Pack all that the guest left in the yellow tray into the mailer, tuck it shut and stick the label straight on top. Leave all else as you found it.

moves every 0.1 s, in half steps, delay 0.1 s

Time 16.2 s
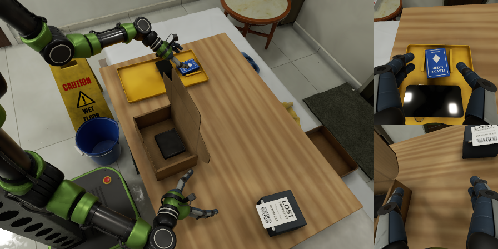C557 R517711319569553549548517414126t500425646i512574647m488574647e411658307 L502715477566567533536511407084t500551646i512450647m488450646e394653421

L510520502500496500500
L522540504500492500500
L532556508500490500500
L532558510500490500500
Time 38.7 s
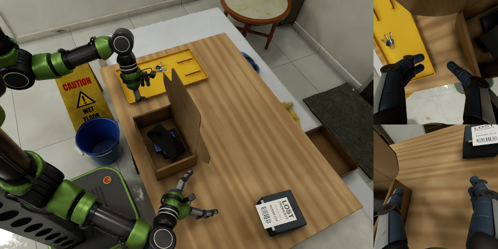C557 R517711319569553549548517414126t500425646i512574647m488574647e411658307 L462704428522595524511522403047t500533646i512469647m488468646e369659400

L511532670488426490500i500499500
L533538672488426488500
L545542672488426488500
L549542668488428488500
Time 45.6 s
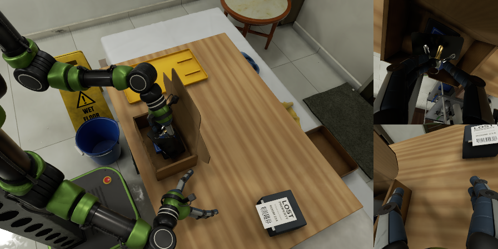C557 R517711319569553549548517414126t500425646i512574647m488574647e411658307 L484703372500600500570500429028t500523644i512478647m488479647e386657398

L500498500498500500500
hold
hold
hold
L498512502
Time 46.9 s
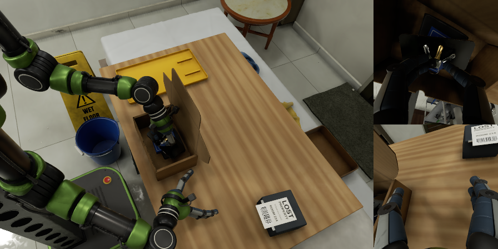C557 R517711318569553549548517414126t500425646i512574647m488574647e411658307 L484720372500600500570500429028t500523644i512478647m488479647e386657398

L498506500t500507501i500493500m500492500
Lt500513501i500486500m500486500
Lt500514501i500486500m500485501
Lt500509500
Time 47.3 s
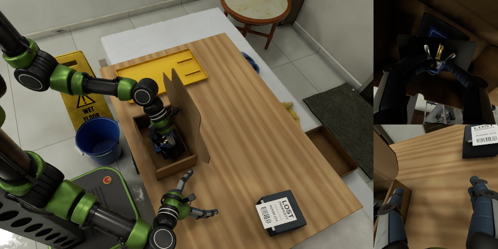C557 R517711318569553549548517414126t500425646i512574647m488574647e411658307 L484721372500600500570500429052t500536646i512466647m488466647e386657398

Lt500503500m500496500
hold
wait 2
R498494502t500508500i500492500m500492500 L498484500
R498490504498498498500t500512500i500488500m500488500 L498464502
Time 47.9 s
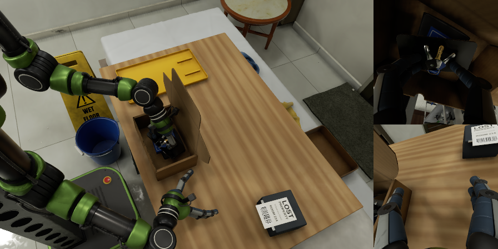C557 R517711319569553549548517414126t500427646i512572647m488572647e411658307 L484720372500600500570500429056t500537646i512464646m488464647e386657398

R496480508498494496500t500511500i500489500m500489500 L496430506502502496500
R494470510496492496500t500510499i500490499m500490499 L492406514504506492500t500496500i500504500m500504500
R492456514496488494500t500511500i500489500m500489500 L484400540508520478500i500502500m500503500
R492446518494486492500t500511500i500489500m500489500 L475412568512534462500t500497500i500503500m500503500
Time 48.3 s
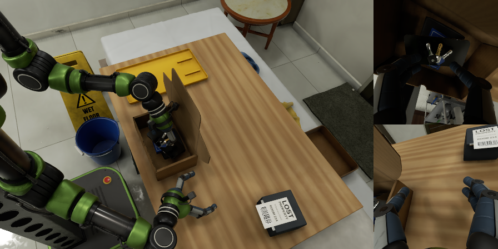C557 R517707320568553551551514415097t500442646i512556647m488556647e410658307 L484707374505600501568498427051t500534646i512466646m488466647e383658398

R492438522494484492500t500512500i500488500m500488500 L467428596518546446500t500496500i500503500m500503500
R492434526494484490500t500511500i500489500m500489500 L463438612519554436500t500491498i500507499m500507499
R492432526494482490500t500511500i500489500m500489500 L461444620521556432500t500500499i500501500m500501500
R492432524494482490500t500511500i500488500m500488500 L461446624523558430500t500503500
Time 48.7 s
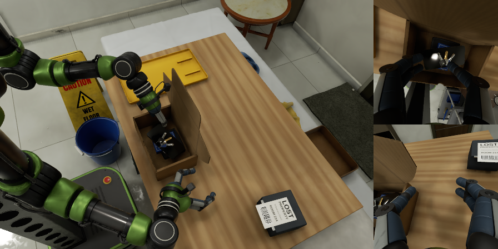C557 R516697324566552555559509420070t500456646i512543647m488543647e409658307 L479696391537593504542487410041t500528644i512470646m488470646e366659400

R492434524494482490500t500511500i500489500m500489500 L461448624523558428500
R494436522494484490500t500507499i500495499m500495499 L463448622523558428500
R494444518494486492500t500503500i500497500m500497500 L465450618523558430500
R494454516496488494500t500507499i500495499m500495499 L469452612521554434500
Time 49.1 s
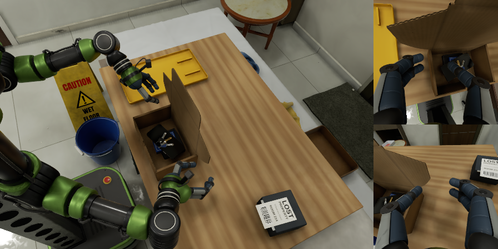C557 R515686328563550559567503426051t500466645i512534646m488534646e409658306 L474688411570571496506489401048t500533645i512468646m488468647e356657394

R496466512498490496500t500514497i500489498m500489498 L475460592518544446500
R496476508498494496500t500503500i500498500m500498500 L481470568514530460500
Rt500495501i500503501m500503501 L488484538508518476500
L494492518
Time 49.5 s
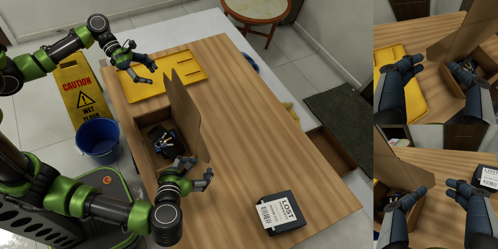C557 R515682329562550561570500429041t500471645i512529646m488529646e409658306 L471682424585551485484499401048t500533645i512468646m488468647e361658393

hold
Ri500501500m500501500
hold
hold
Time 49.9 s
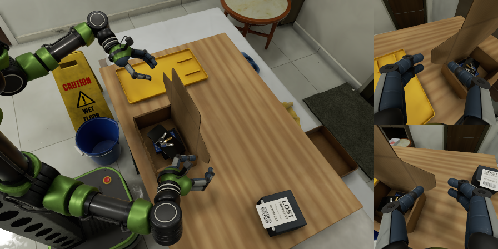C557 R515682329562550561570500429048t500467646i512532647m488532647e409658306 L471682424585550484482500402048t500533645i512468646m488468647e362658393

hold
R498498500
L500500498
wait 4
R498498500
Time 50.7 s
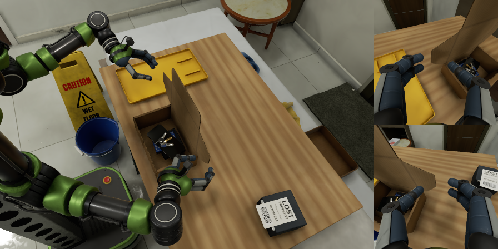C557 R515682329562550561570500429048t500467646i512532647m488532647e409658306 L471682424585550484482500402048t500533645i512468646m488468647e362658394

R500498502 L500498502 B498499500
R502498506 L502498506 B497498500
R502498508 L502498508 B496497500
R504498510 L504498510 B495497500
R506498514 L508500514 B494496500
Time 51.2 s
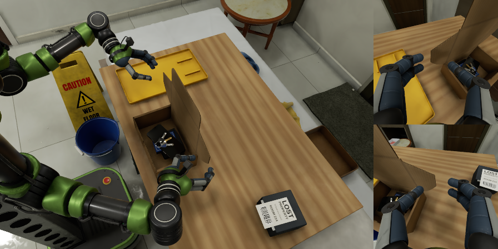C557 R514682329562550561570500429048t500467646i512532647m488532647e409658304 L471682424585550484482500402048t500533645i512468646m488468647e362658393

R508498516 L510498518 B493496501
R510498520 L510500520 B492495501
R512500522 L512498524 B490494500
R512500524 L514498526 B490494500
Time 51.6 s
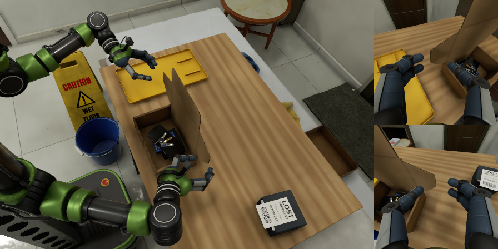C557 R514682329562550561570500429048t500467646i512532647m488532647e408658300 L471682424585550484482500402048t500533645i512468646m488468647e363658391

R514498526 L514498526 B489494500
R516498528 L516500528 B489493501
R518498532 L518500532 B488492501
R520498532 L518498532 B487492501
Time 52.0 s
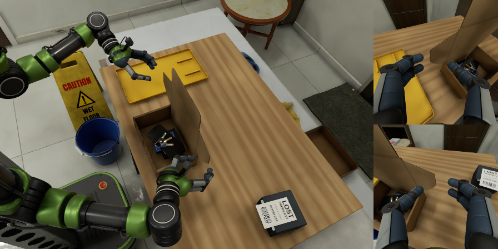C557 R514682329562550561570500429048t500467646i512532647m488532647e407658294 L471682424585550485482500402048t500533645i512468646m488468647e364659390

R520500534 L520498534 B486492500
R518498534 L518498534 B486492500
R518498536 L520498536 B486491500
R520498538 L520498538 B486491501
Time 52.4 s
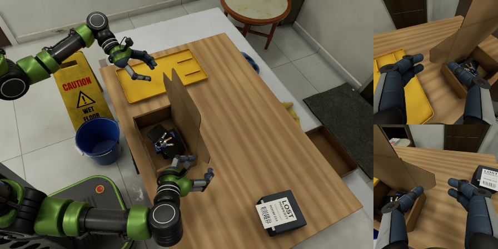C557 R514682329562550561570500429048t500467646i512532647m488532647e406658287 L471682423585550485483500402048t500533645i512468646m488468647e365658389

R522500536 L522498538 B486491501
R522500536 L522498538 B486491501
R520498538 L522500538 B486491500
R520498538 L520498538 B486491500
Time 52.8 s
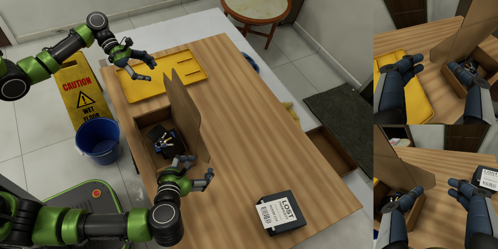C557 R514682329562550561571500429048t500467646i512532647m488532647e406659280 L471682424585550485483500402048t500533645i512468646m488468647e366658388

R518498536 L520498536 B486492501
R520498534 L520498536 B486492501
R518498534 L520498536 B486492501
R518498534 L518498534 B487492500
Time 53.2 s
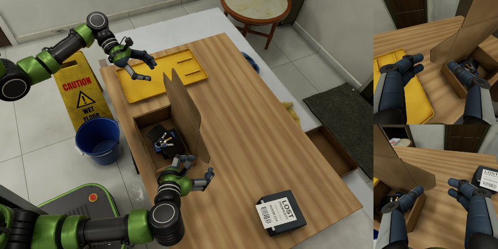C557 R514682329561550561571500429048t500467646i512532647m488532647e407659275 L471682424585550485483500401048t500533645i512468646m488468647e367656387

R518498532 L518498532 B488492500
R518498530 L518498530 B489493500
R516500528 L516498528 B489494501
R514498526 L514500526 B490494501
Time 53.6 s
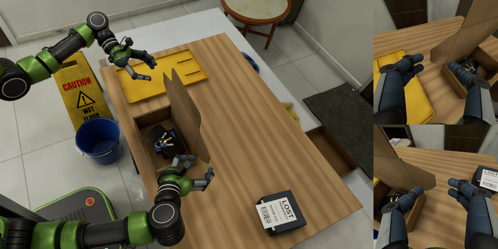C557 R515682329561550561571500429048t500467646i512532647m488532647e407658270 L471682424585550485483500401048t500533645i512468646m488468647e367655386

R510498526 L512498524 B491494501
R510498522 L510498522 B492495500
R510498518 L510498520 B493496500
R510498516 L508500516 B494496500
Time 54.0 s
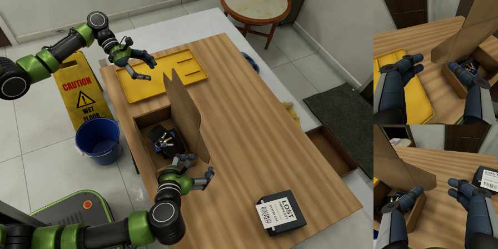C557 R515682330561550561571500429048t500467646i512532647m488532647e408658267 L471682424585550485483500401048t500533645i512468646m488468647e368653386

R508498514 L508500514 B495497500
R504500510 L506498510 B496498500
R502498508 L502498508 B498498500
L500498504 B499499500
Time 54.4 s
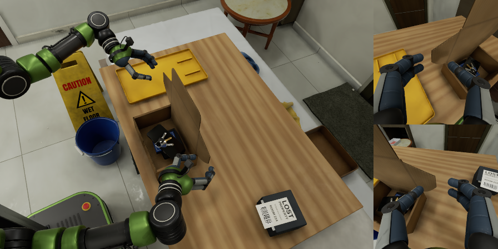C557 R515682330561550561571500429048t500467646i512532647m488532647e409658266 L471682425585550485483500401048t500533645i512468646m488468647e368652386

R500498502
L500498500
hold
hold
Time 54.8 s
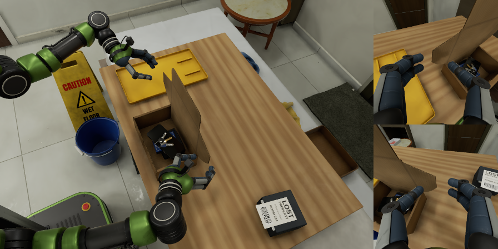C557 R515682331561550561571500429048t500467646i512532647m488532647e409658266 L471682425585550485483500401048t500533645i512468646m488468647e369652386

hold
R502502498500486500500 L502500496
R504506500500470500500 L506504492500502500500
R510510506500460500500 L514508492
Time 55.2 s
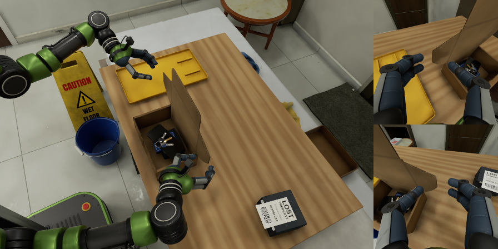C557 R515682331555550567577499436048t500467646i512532647m488532647e412658266 L472682424585550485483500402048t500533645i512468646m488468647e369652386

R514514512500458500500 L520512492
R518520528500470500500 L534520492
R522526540 L546528490
R522528548 L552530486
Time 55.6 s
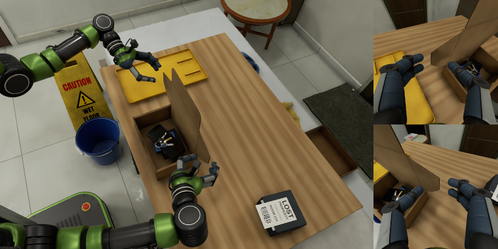C557 R518685335545550574586500449048t500467646i512532647m488532647e423655268 L477685423585550484482500402048t500533645i512468646m488468647e372651387

R518526546500498500500t500504500i500496500m500496500 L548526486t500496500i500504500m500504500
R512518536t500505500i500495500m500495500 L536518486i500505500m500505500
R506510524t500505500i500495500m500495500 L522510490t500496500m500505500
R502504512t500505500i500495500m500495500 Lt500496500i500505500m500505500
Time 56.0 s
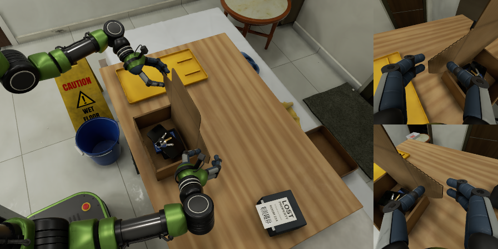C557 R521689341544550575586500450040t500471646i512528647m488528647e427654271 L484689422585550484482500402040t500530645i512472646m488473647e376649389

Rt500505500i500495500m500495500 Lt500496500i500505500m500505500
Rt500505500i500495500m500495500 Lt500496500m500505500
Rt500505500i500495500m500495500 Lt500496500i500505500m500505500
R494498498500502500500t500505500i500495500m500495500 L496498496500498500500t500496500i500505500m500505500
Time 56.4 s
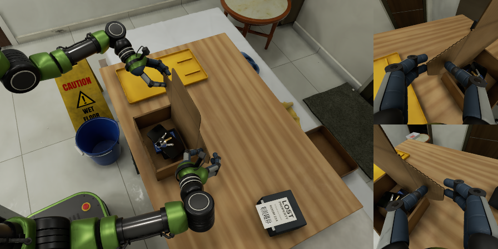C557 R521689342544550575586500450027t500478646i512521647m488521647e428654271 L484689421585550485482500402029t500524645i512478646m488479647e376649389

R490498496500504500500t500505500i500495500m500495500 L492498494500494500500t500496500m500505500
R484498494500512500500t500505500i500495500m500495500 L486500490502486500500t500496500i500505500m500505500
R480498494500524500500t500501500i500495500m500499500 L482498486502476500500t500496500i500504500m500505500
R470498494500542500500i500495500 L476498480500460500500t500496500i500504500m500499500
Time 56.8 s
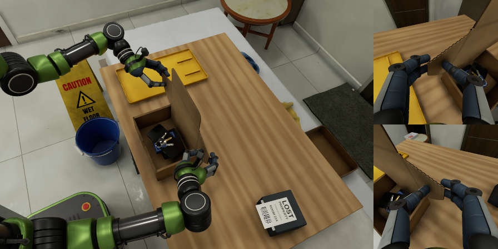C557 R519689341550550571582500443020t500481646i512516647m488520647e423655270 L483689420586550493491500400020t500519645i512483646m488482647e373651385

R462500496500558500500t500499500i500495500 L472498472500444500500t500496500i500505500
R452500500500574500500i500495500m500499499 L470498462500426500500t500501500m500499499
R448498504500582500500i500495500 L470498456500416498500i500505500
R448498508502584500500i500495500 L474498454500416498500i500505500
